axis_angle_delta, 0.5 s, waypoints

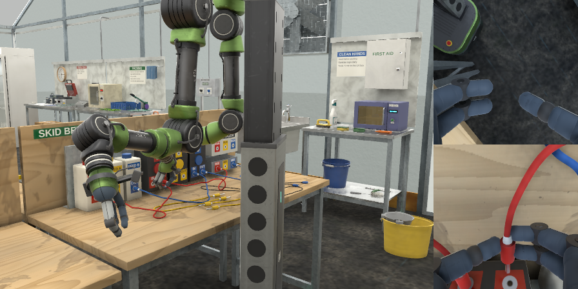R 397 -289 45, 19 -8 -98, 36 93 -1, 7, tips 0 -12 128, 12 11 130, -12 14 130. L 98 621 203, -24 -11 -97, -42 91 0, 27, tips 0 23 130, 12 -22 131, -12 -21 131. Base. Camera -368 1404 546, 29 -95 -16, -96 -29 0

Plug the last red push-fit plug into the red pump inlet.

right position: 1.6 -0.6 0.0; rotation: -0.42 -0.75 0.51 1.9; gripper: 0.0; thumb: 0.0 1.4 -0.9; index: 0.0 -1.0 -0.6; middle: 0.0 -1.2 -0.6
left position: 0.0 0.0 0.0; gripper: 2.7; thumb: 0.0 0.0 0.0; index: 0.0 0.0 0.0; middle: 0.0 0.0 0.0
base: 0.0 0.0 0.0
